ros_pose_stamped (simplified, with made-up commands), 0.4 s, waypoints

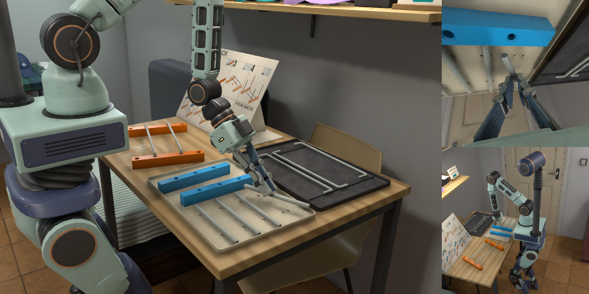R 391 -221 46, 22 -63 -74, 94 33 0, 11. Base. Camera -189 -873 498, 52 77 -37, 83 -56 0
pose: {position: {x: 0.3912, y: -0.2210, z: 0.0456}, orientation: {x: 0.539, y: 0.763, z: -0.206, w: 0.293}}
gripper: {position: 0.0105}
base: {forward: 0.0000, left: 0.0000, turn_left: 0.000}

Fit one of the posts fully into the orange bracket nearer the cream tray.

pose: {position: {x: 0.4135, y: -0.2026, z: 0.1071}, orientation: {x: 0.545, y: 0.765, z: -0.199, w: 0.279}}
gripper: {position: 0.0000}
base: {forward: -0.0001, left: 0.0000, turn_left: 0.000}
